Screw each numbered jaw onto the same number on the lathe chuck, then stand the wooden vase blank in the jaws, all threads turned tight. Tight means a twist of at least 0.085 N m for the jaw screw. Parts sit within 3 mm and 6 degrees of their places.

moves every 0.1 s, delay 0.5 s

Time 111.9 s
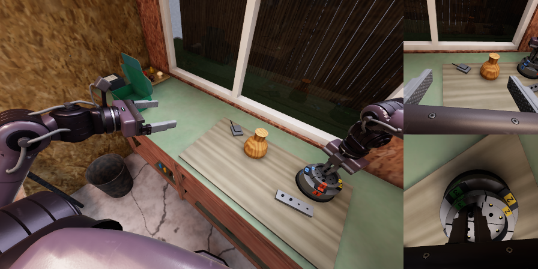C547 R620637328500600501528501404008e616546257 L473576343578531554558496419110e388596252

R500501500500558500500e498500503
R500501500500558500500e498499503
R500501500500558500500e498500503
R500501500500558500500e498501503
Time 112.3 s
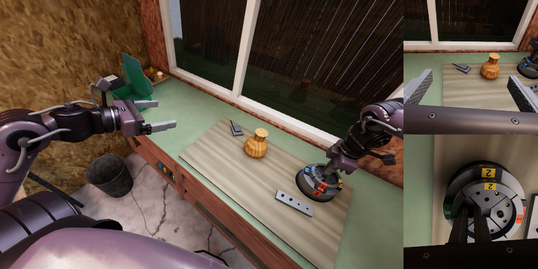C547 R620637328501600500444501417008e616546257 L473576343578531554558496419110e388596252

R500501500500558500500e498502503
R500501500500556500500
R501501500500549500500
R501501500501538500500
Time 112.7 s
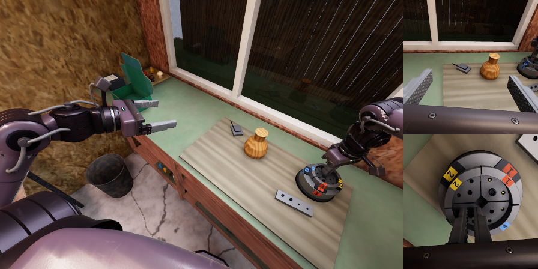C547 R620637328501600500400501491008e615546257 L473576343578531554558496419110e388596252

R501501499501521500500
hold
hold
R500500499500500500500
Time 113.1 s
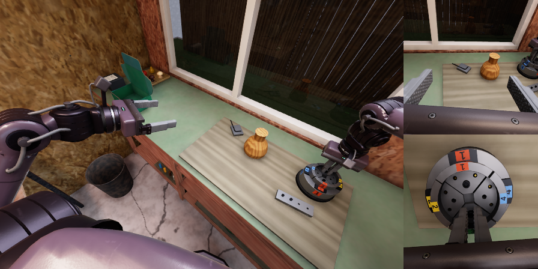C547 R620636328500600499427501568008e615547258 L473575343578531554558496419110e388596252

hold
hold
hold
R500499499
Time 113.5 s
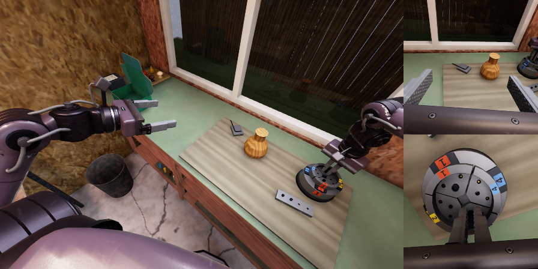C547 R620637328500600499448501585008e616549257 L473575343578531554558496419110e388596252

hold
hold
hold
R500499499500500500510
R500499499500500500505
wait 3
R500497499500492500500e499494501
R500494499501480500503
R500491499501466500500e497488503
R500491498500454500500e495485505
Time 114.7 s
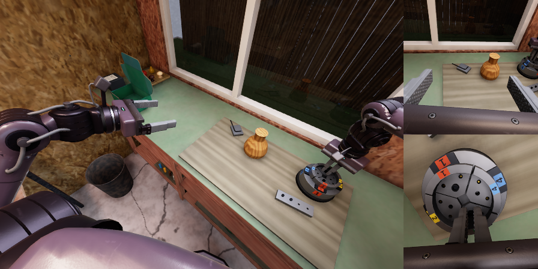C547 R620636327500600499447501585017e616549257 L473575343578531554558496419110e388596252

R500493499500448500500
R500496498500446500500
R500498499500445500500
R500500498500445500500e495490504
